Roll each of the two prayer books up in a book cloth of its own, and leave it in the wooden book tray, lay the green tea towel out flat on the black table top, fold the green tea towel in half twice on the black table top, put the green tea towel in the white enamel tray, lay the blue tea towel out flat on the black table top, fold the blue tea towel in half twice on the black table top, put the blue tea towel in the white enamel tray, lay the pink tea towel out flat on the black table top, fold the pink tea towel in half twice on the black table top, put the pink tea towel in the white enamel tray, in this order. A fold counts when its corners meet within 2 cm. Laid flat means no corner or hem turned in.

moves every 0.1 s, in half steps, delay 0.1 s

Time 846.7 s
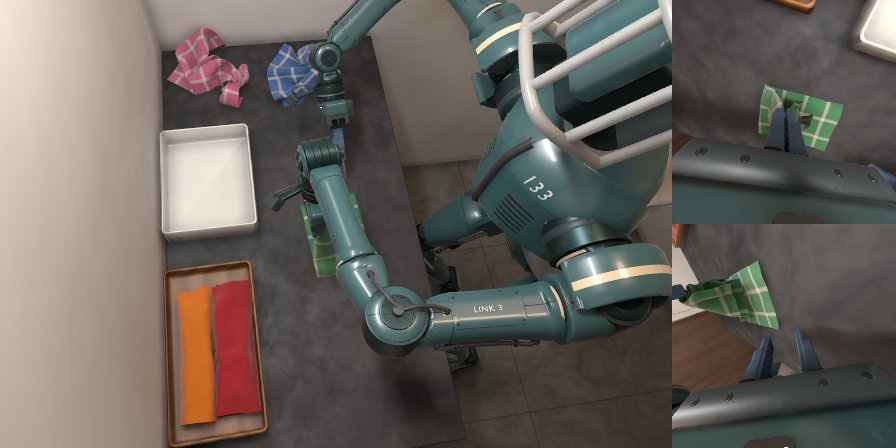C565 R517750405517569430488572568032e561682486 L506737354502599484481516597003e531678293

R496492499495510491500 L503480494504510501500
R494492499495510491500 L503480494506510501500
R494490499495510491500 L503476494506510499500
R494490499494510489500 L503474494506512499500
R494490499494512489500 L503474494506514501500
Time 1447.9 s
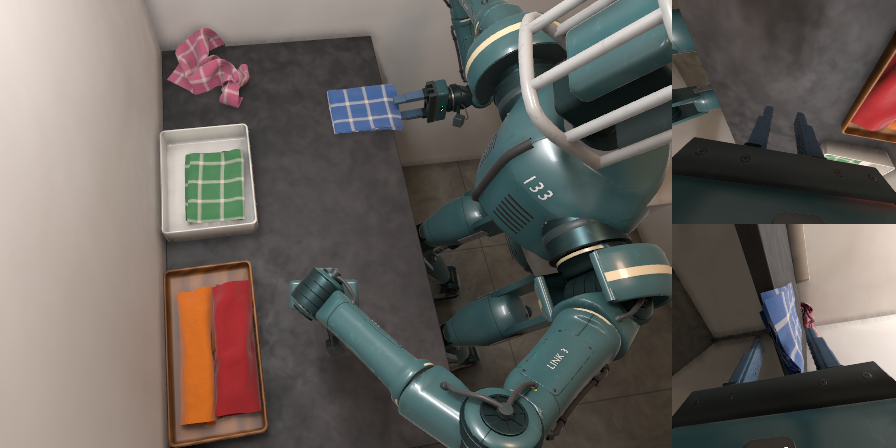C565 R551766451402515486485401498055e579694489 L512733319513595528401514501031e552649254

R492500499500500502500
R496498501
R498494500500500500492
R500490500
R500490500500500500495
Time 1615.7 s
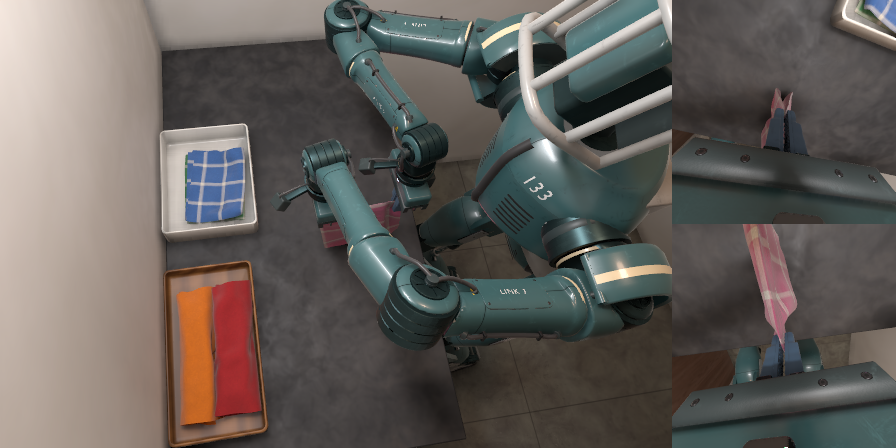C565 R544733367494600499479500598005e517684436 L510734359505600501479500598004e534654292

hold
hold
hold
hold
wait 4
R498496500500494500500 L500498498500494500500
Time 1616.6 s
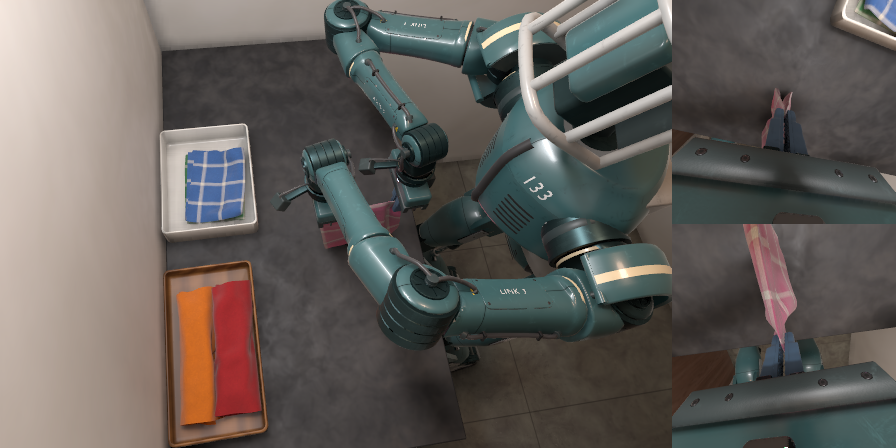C565 R544733367494600499479500598005e517684436 L510734359505600501479500598004e534654292

R498492502500488500500 L501496494500488500500
R497490508500486498500 L503494492498484500500
R496492513498482498500 L503494490498482498500
R494494513496478499500 L502494488498478498500
R494496515496474499500 L504496485496474499500
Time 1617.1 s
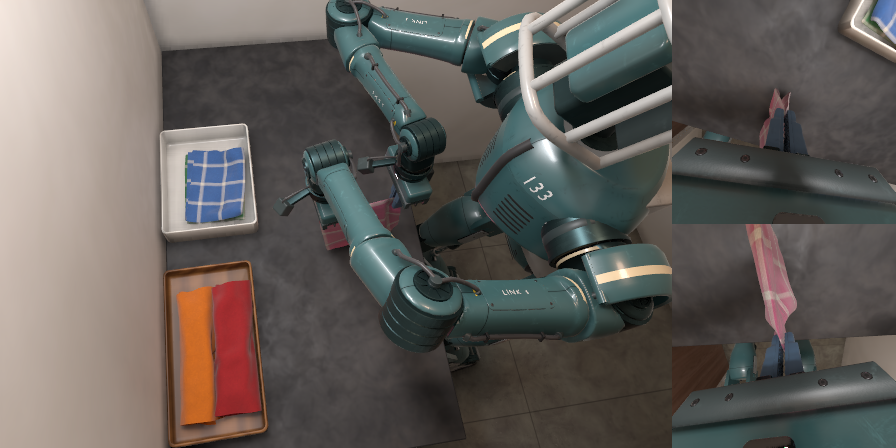C565 R543731369495600496464502593005e519683441 L510732356506600501464501593004e535652291

R492496517496472499500 L506496483496472499500
R492496517496470499500 L508496483496470499500
R490496515496470499500 L510496483495470497500
R488496516495470497500 L510496484495470497500
R486496516495470497500 L510496485495470497500
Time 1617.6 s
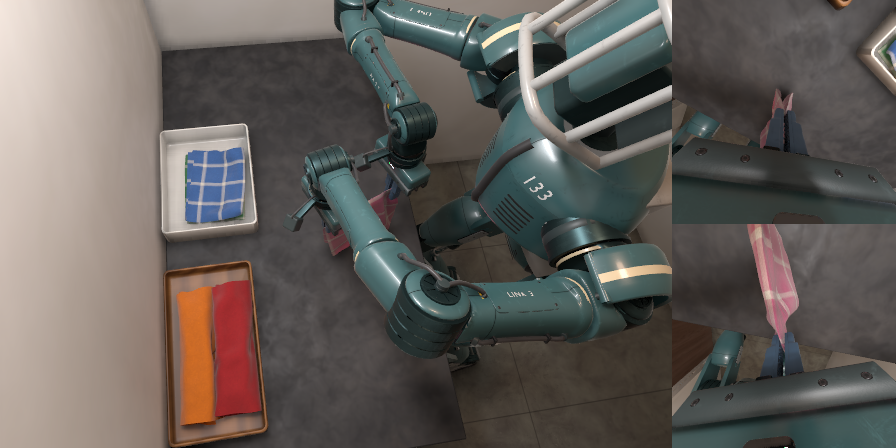C565 R541730373498600492442506581005e523683450 L512731352508600498442506581004e537649288

R488498516497470496500 L512498486497470496500e507484495
R487498512497470496500 L512500486497470496500
R487498512495472497500 L513500488495472497500
R487500512495474497500 L515500490495474497500
R489502512497474496500 L517500492497476494500
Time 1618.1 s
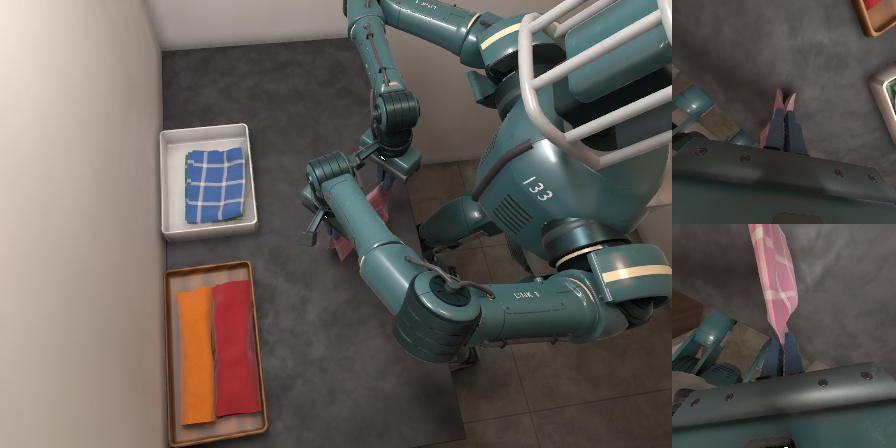C565 R538729377504599489423511563005e527683457 L515731349511599497422510562004e538646287

R493500511497474494500 L519500491497474494500
R495500511497474494500 L523500493497474494500
R497500510495472495500 L527500494497472494500
R499500510495472495500 L529500494497472492500
R501500508497472492500 L534500495497472492500
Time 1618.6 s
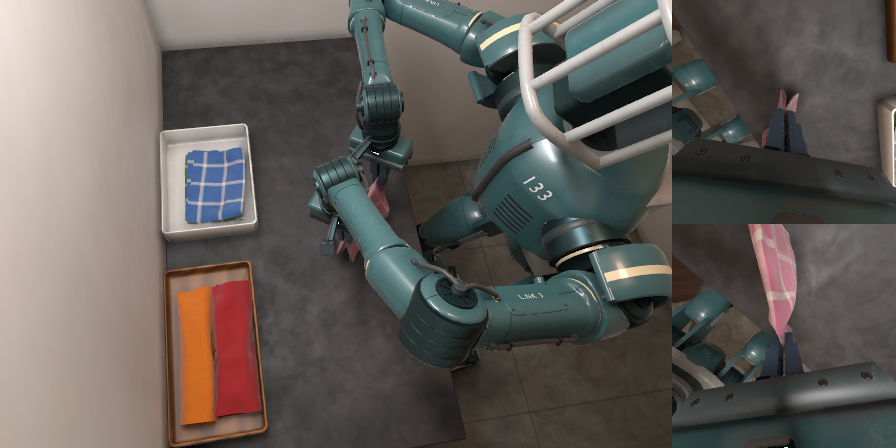C565 R536729380512598488410516541004e530684461 L522731347517599498410516541004e539644285

R501500508499472492500e501494504 L536500497497472492500
R503500508499472492500 L536500499497474492500
R503500508497474494500 L536500499499474492500
R505500507497476494500 L534500499499474492500
R505500505499476492500 L532500500499476492500
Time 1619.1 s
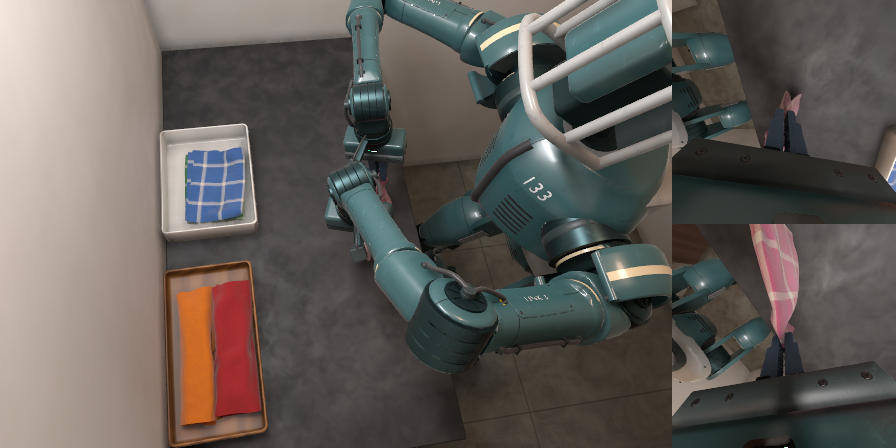C565 R537729382522597490404523516004e530684462 L531731346524597501404523516004e541642283

R503500504499478492500 L533500502499478494500
R503500504499480494500 L531500502501480494500
R505500503499482496500 L527500502501482494500
R504500501501484496500 L523500503499484494500
R502500502501486496500 L518500502499488496500
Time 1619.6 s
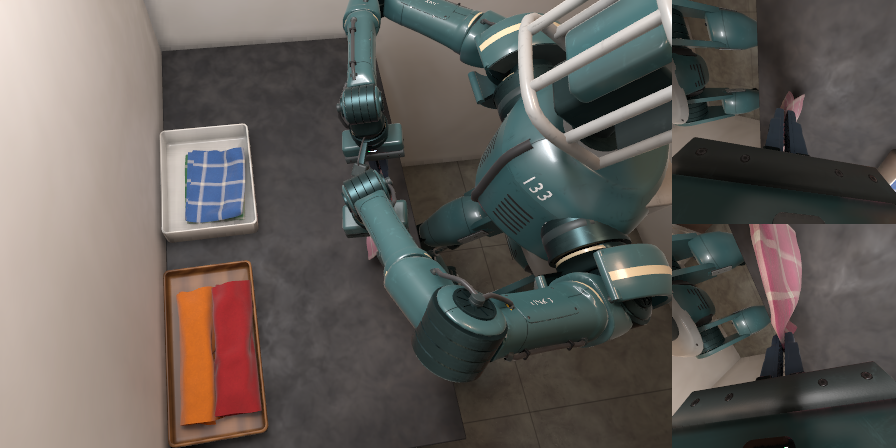C565 R538729383529595495404529497004e529685460 L540731347529595506405529496004e543640281

R502500502499490496500 L514500502500492498500
L508500501500496498500
R500500500500498500500
hold
hold
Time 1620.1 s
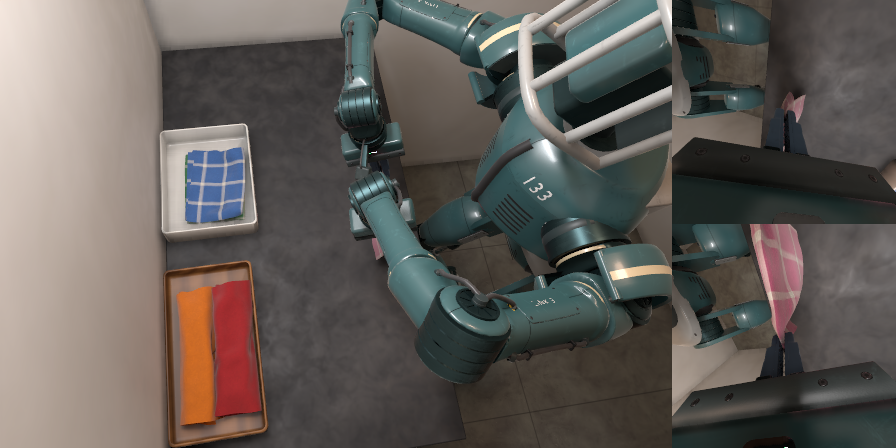C565 R538729383531595497405531492004e529685459 L542731347530595507405531492004e543640281

hold
hold
hold
hold
R508498501500500498500 L510500501502498498500
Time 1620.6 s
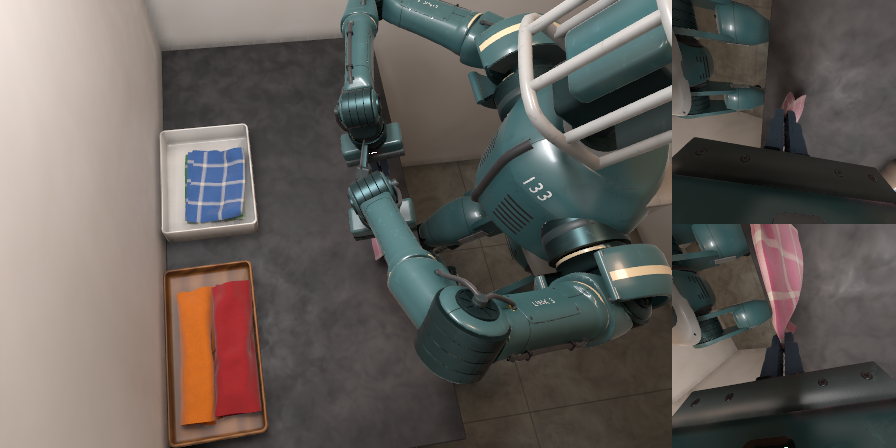C565 R538729383531595497405531492004e529685459 L542731347530595507405531493004e543640281

R519498504501500494500 L521500503501498496500
R529500504501498492500 L531500504501498492500
R535502505501498490500 L537502505501496490500
R539502507500498488500 L543502506503496490500
R543500506500496488500 L547502508502496488500
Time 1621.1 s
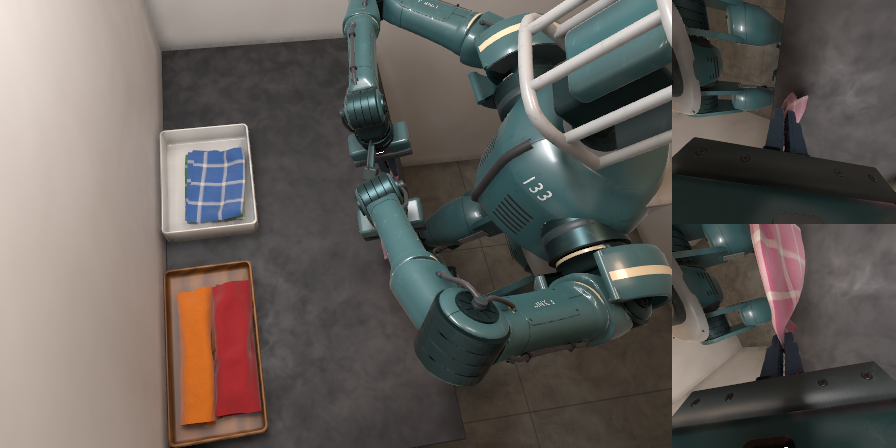C565 R545730384537593498407537491004e530687460 L549731348536593509407537490004e543641280

R545500506500496488500 L549502507502496486500
R545502506502496486500 L549504507502496486500e497500508
R543504506502496486500 L547504508500498488500e496498513
R543502506500496488500 L547502506500498488500
R539502507500498488500 L543502506502496488500
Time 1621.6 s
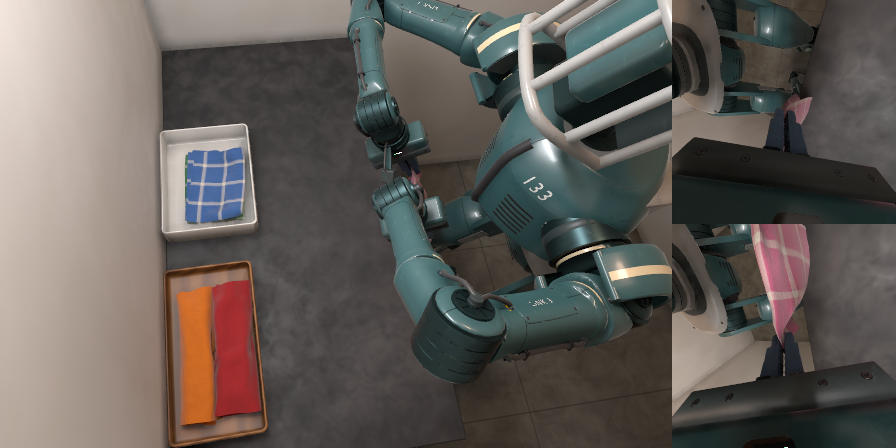C565 R557730386548588500413548489004e530689460 L562732350546588511413547489004e542641281

R535504505502498488500 L537504505502496488500
R529504504503498490500 L531504504501498490500
R523504503501498490500 L525506503501500490500
R516506502501498492500 L517508504501500492500
R510510503501500494500 L510512503501500494500
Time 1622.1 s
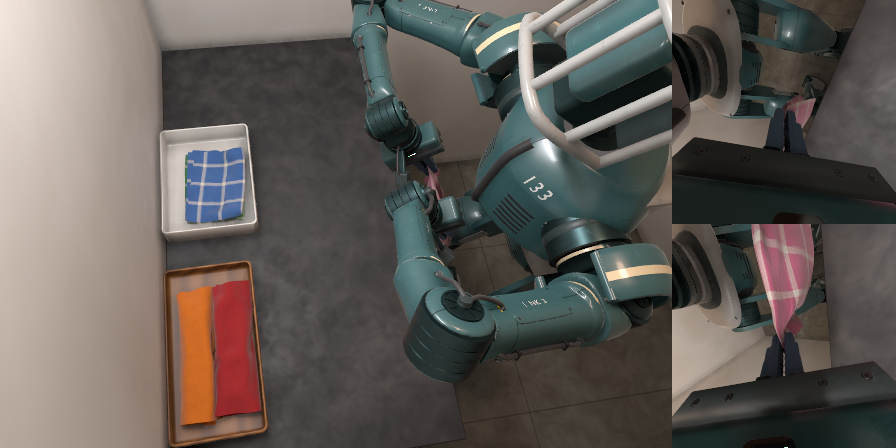C565 R565731387556583502418556488004e531692460 L571733351555583514418556488004e540645282

R510516503501500494500 L510516501501500494500
R510522503501500494500 L510520501501500494500
R508526501499500494500 L508526501501500494500
R508528501499500496500 L508530501
R508532501501500496500 L508532501501500496500
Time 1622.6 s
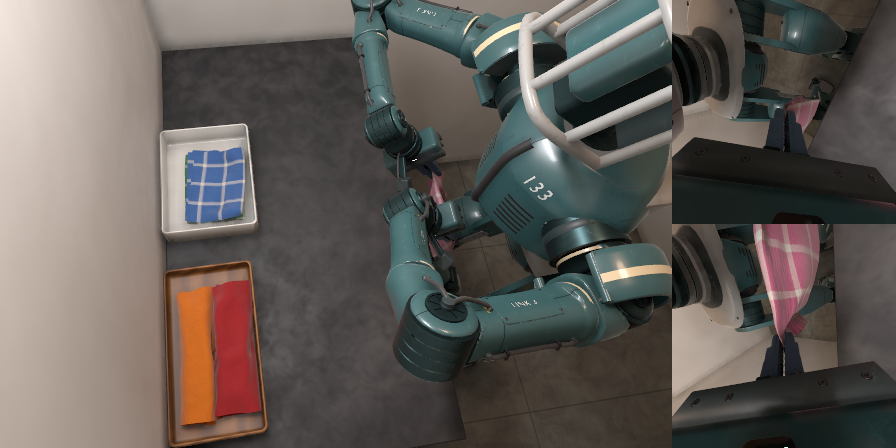C565 R568738388561579503422561488004e533696461 L574739352559579515421561488004e537651283

R508532501501500496500 L506532501501500496500
R506532501499500496500 L504532501499500496500
R504532501499500496500e504510499 L506532501499500496500
R504530501501500494500 L506530499501500496500
R502526500 L504528499501498494500
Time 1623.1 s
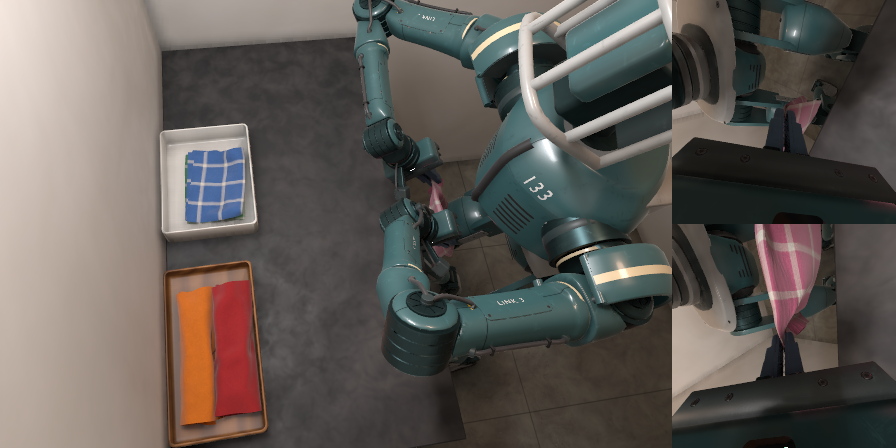C565 R569746388564577504424564489004e534700461 L576747352562577515424564489004e534659285

R502524500501500496500 L502524500
R502520500501500494500 L500520500499500494500
R498516500501500494500 L496516501501500494500
R494512499501500494500 L494512499501500494500
R490510499501500492500 L490510497501500492500
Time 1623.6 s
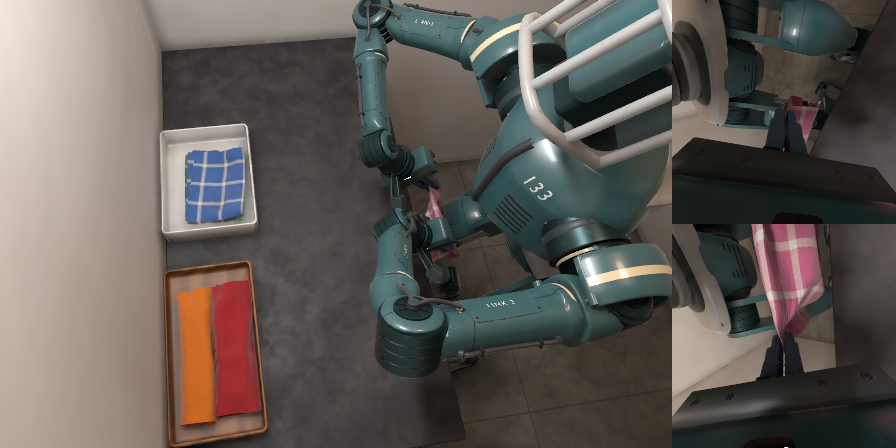C565 R569751388568573504427568490004e534703460 L576753352566573516427568489004e533665285

R488510498501500492500 L486510498501500492500
R481510496501500492500 L481510496501500492500
R477508497501500492500 L477508497501500492500
R475508497501500494500 L475508497501500492500
R473508498501500494500 L475508495501500494500
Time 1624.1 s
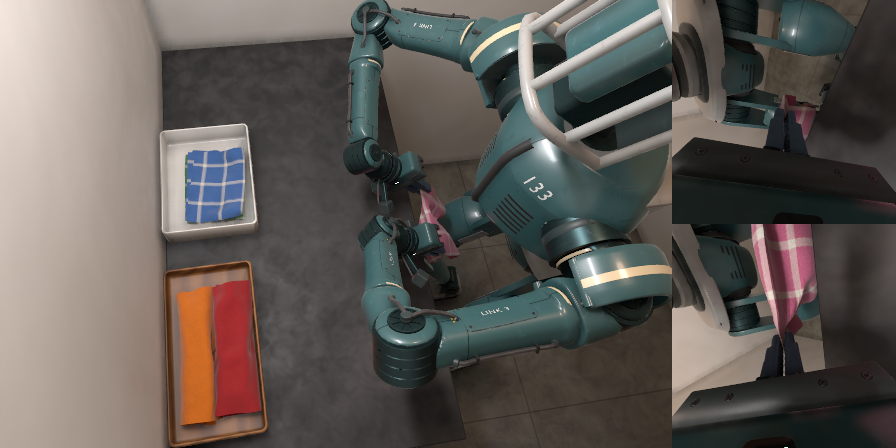C565 R564754387574568505433574490004e534704457 L570755351572567517433574490004e533672283

R473506496 L475506495499500496500
R473506496500500498500 L475506495500500498500
R473506496 L473506496500500498500
R471506496 L471504496
R469504496 L467504496
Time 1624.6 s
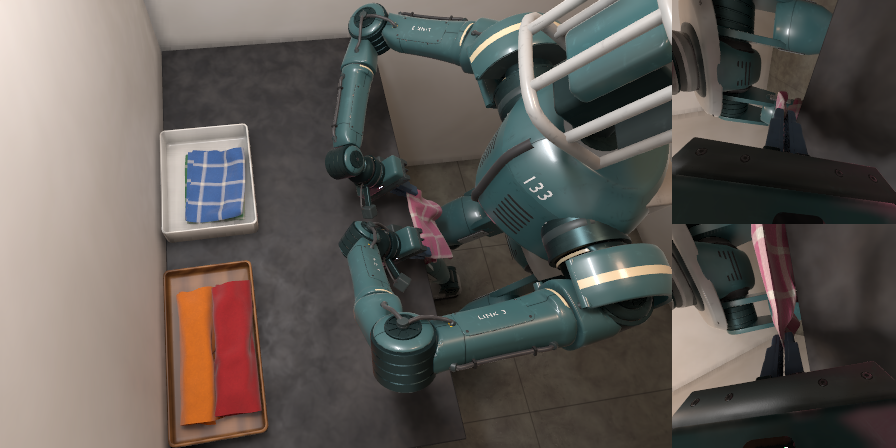C565 R556756386575566505435575490004e532705455 L563757350574566517435575490004e533675282

R465504495 L465506495
R461506493 L461504493
R459506494 L459504494
R457504494e485492480 L457504494
R455504494 L457504494
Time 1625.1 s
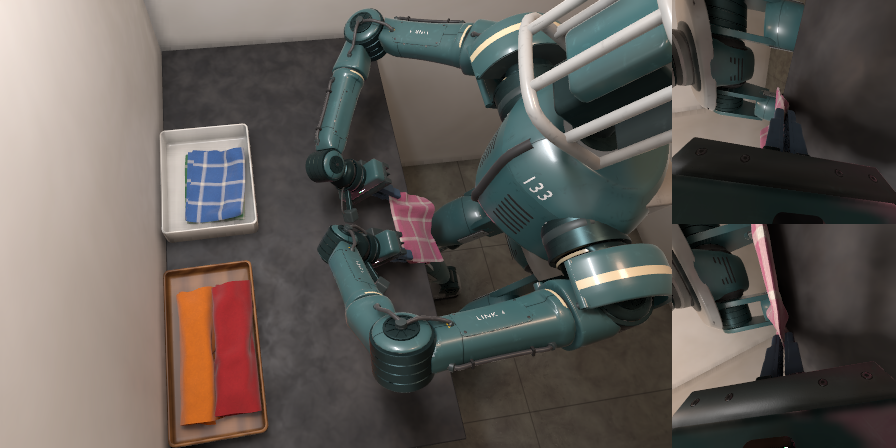C565 R547757385575566505435575490004e529704450 L553758349574566517435575490004e533677283

R453504494 L455504494
R453504494 L453504492
R453504494 L453504492
R453504492 L455504492
R455504492 L455502494
